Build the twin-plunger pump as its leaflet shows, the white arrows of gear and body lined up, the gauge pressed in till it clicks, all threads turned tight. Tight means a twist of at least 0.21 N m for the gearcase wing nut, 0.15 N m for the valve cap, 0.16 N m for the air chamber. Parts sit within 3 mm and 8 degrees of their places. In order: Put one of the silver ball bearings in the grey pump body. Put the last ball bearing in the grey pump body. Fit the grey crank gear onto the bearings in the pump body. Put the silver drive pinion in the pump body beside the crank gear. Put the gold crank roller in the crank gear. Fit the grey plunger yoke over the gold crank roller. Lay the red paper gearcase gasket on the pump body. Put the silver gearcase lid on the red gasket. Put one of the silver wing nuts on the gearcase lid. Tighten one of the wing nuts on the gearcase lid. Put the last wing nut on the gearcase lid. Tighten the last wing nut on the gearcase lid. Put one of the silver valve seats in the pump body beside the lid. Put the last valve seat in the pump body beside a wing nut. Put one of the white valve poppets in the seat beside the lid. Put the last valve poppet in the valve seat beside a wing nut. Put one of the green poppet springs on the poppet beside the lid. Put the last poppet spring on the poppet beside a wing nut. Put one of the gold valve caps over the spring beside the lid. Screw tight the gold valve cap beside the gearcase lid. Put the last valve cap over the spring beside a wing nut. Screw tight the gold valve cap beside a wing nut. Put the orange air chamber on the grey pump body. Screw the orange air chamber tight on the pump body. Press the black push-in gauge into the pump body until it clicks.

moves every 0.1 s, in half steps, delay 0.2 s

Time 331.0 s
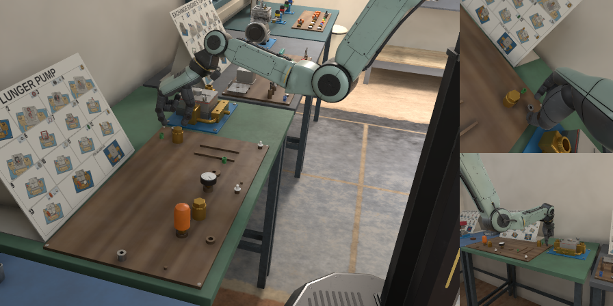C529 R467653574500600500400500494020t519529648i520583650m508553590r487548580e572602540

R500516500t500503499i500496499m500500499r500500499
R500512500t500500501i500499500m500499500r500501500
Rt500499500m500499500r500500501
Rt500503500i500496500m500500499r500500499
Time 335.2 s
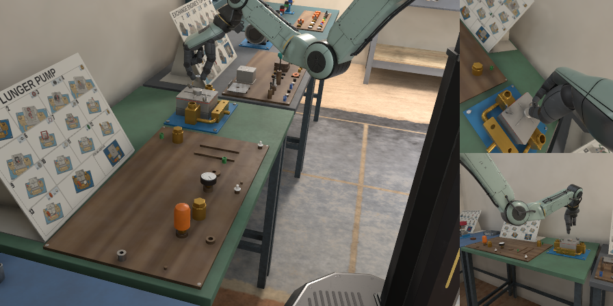C529 R484628618500600500400500494003t519541648i521572650m508554576r487552567e569592565

R522540554
R512550527
R503546507
R500532500
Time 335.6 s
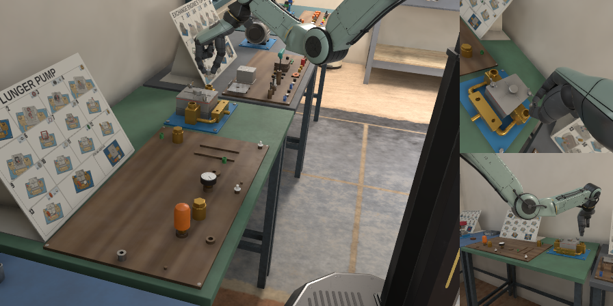C529 R490634633500600499400500494003t519541648i521572650m508554576r487552567e570588572

R499516498
R500506500
hold
hold
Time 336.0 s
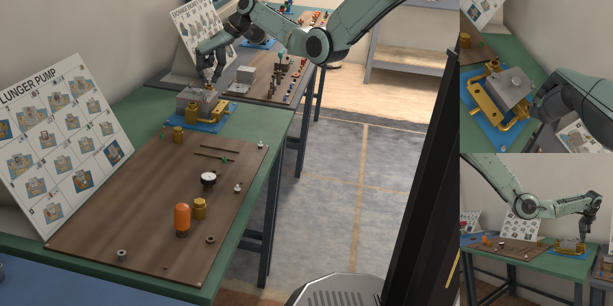C529 R490640634500600500400500494003t519541648i521572650m508554576r487552567e570588571

hold
hold
R502504499
R502506499
R500506500
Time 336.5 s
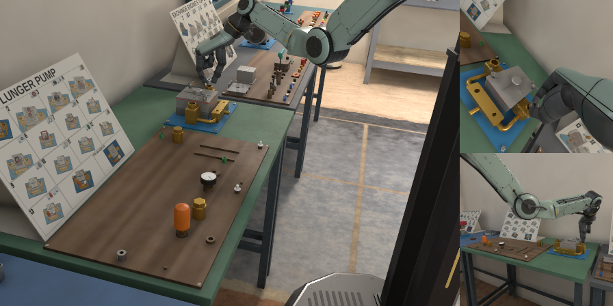C529 R490640634500600500400500494003t519541648i521572650m508554576r487552567e570589571

R500504500
R500504500
R500506500
R500506500t503511497
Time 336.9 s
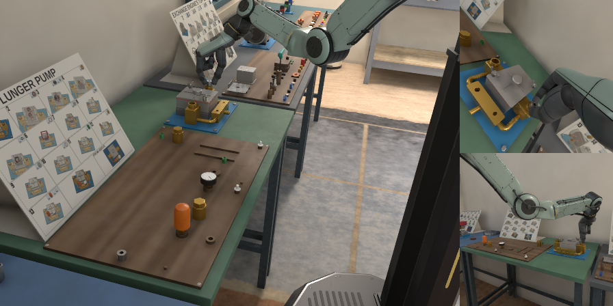C529 R490641634500600500400500494003t519541648i521572650m508554576r487552567e570589571

R500506500
hold
R500500500
hold
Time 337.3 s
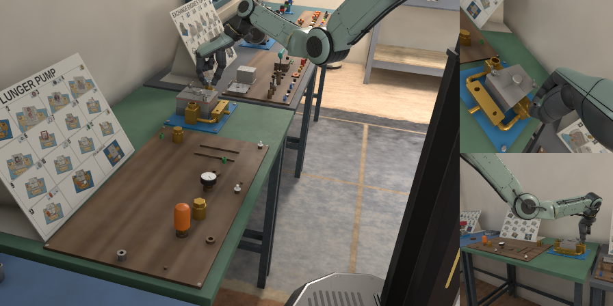C529 R490642634500600500400500494003t519541648i521572650m508554576r487552567e570589571

hold
hold
hold
hold
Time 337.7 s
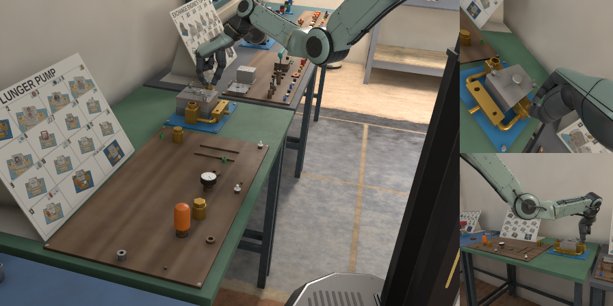C529 R490642634500600500400500494003t520541648i521572650m508554576r487552567e570589571

hold
hold
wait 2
R499504498
R499506498
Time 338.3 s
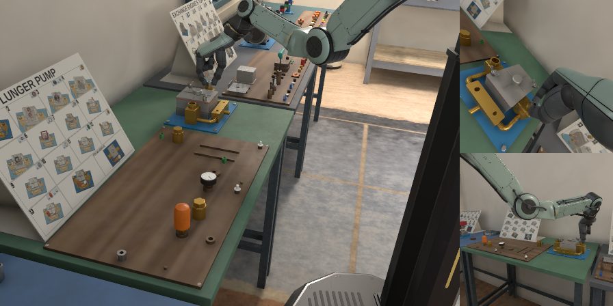C529 R490642634500600500400500494003t520541648i521572650m508554576r487552567e570589571

R499508498
R501508497
hold
hold
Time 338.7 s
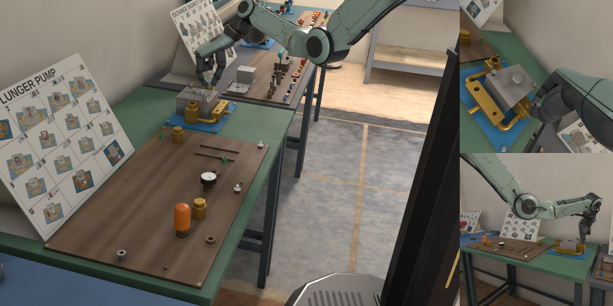C529 R490642634500600500400500494003t519542648i521572650m508554576r487552567e570589571

hold
R500502500
R500500500
hold
R501502497
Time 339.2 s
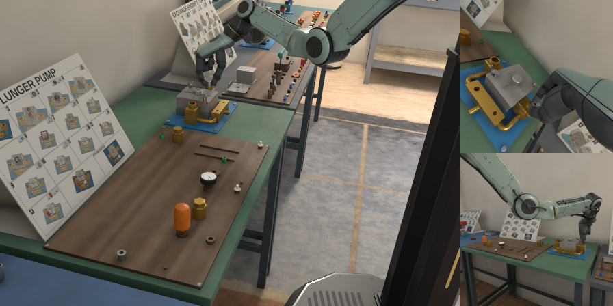C529 R490642634500600500400500494003t520542648i521572650m508554576r487552567e570589571

R501504497
R501504497
hold
R502504499
